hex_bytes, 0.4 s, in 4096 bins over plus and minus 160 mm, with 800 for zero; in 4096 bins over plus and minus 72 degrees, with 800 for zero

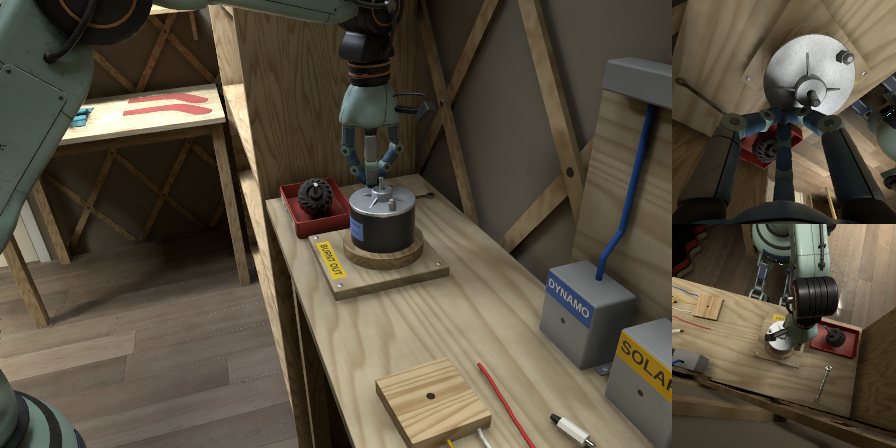R 37 316 724, 0 100 1, -90 0 -44, 5, tips 0 -11 146, 8 5 146, -9 5 146. Base. Camera 442, -3 48 88, 100 6 0

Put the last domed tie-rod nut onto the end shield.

7FB7FB7F581685EC8EFFF800800800800800800800800800800800800
